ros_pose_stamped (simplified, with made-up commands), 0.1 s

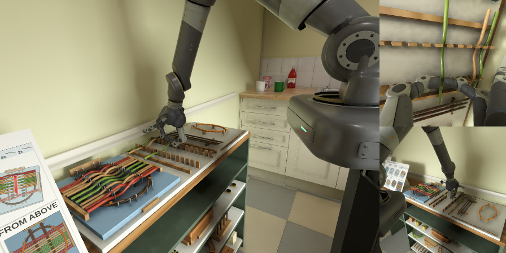R 579 -278 51, 24 -16 -96, 88 -37 29, 5, tips 0 -15 158, 30 122 160, 0 13 160, -30 124 158. Base. Camera 309 518 390, 20 -93 -31, -98 -20 -4
pose: {position: {x: 0.5787, y: -0.2784, z: 0.0513}, orientation: {x: 0.824, y: 0.546, z: 0.058, w: 0.137}}
gripper: {position: 0.0051}
thumb: {thumb_x: 0.0000, thumb_y: -0.0153, thumb_z: 0.1580}
index: {index_x: 0.0303, index_y: 0.1219, index_z: 0.1596}
middle: {middle_x: 0.0000, middle_y: 0.0130, middle_z: 0.1602}
ring: {ring_x: -0.0303, ring_y: 0.1237, ring_z: 0.1579}
base: {forward: 0.0000, left: 0.0000, turn_left: 0.000}

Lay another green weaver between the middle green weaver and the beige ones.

pose: {position: {x: 0.5816, y: -0.2784, z: 0.0483}, orientation: {x: 0.830, y: 0.548, z: 0.022, w: 0.098}}
gripper: {position: 0.0055}
thumb: {thumb_x: 0.0000, thumb_y: -0.0158, thumb_z: 0.1581}
index: {index_x: 0.0303, index_y: 0.1246, index_z: 0.1569}
ring: {ring_x: -0.0303, ring_y: 0.1246, ring_z: 0.1575}
